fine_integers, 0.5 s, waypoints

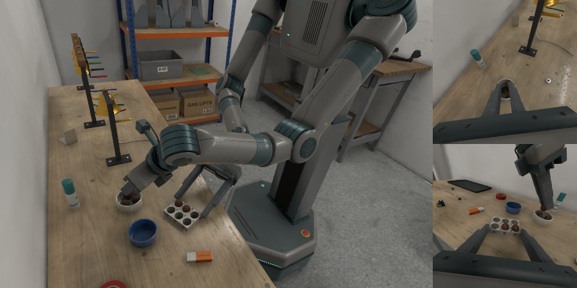R 640 251 19, 82 39 -42, 43 -90 0, 89. L 788 178 76, 34 -51 -79, -83 -56 1, 20. Camera 851 704 584, -42 -70 -57, -88 46 9
64016,25124,1887,-23997,-5390,-15351,8899,78779,17784,7617,23983,-12656,8118,2044

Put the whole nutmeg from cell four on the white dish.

64019,25104,1662,-24032,-5396,-15294,7920,81438,15928,4857,24112,-12620,8171,3544
